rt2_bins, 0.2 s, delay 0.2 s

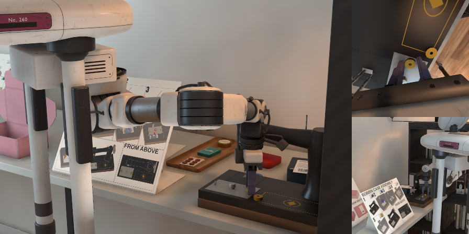R 612 -159 922, 1 0 -100, -54 -84 0, 32. Base. Camera -306 -1258 1505, 50 82 -26, 85 -52 0

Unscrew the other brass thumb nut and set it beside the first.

0 128 128 128 128 128 125 255 128 128 128
